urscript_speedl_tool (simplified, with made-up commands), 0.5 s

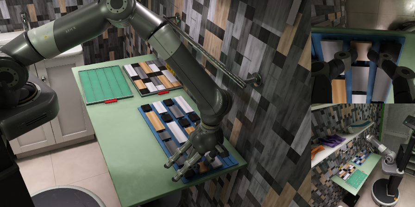R 192 774 648, 0 100 0, -91 0 -40, 17, tips 0 -22 176, 30 123 159, 0 18 179, -30 123 159. Base. Camera 818, 2 62 79, 100 -3 0

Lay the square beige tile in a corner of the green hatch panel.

speedl(in_tool([-0.047, 0.009, -0.036, -0.01, -0.01, 0.01]), a=5)
rq_move(252)
set_thumb([0.000, 0.005, -0.002])
set_index([0.000, -0.021, 0.015])
set_middle([0.000, -0.008, -0.003])
set_ring([0.000, -0.021, 0.015])
set_base([0.000, 0.000, 0.000])
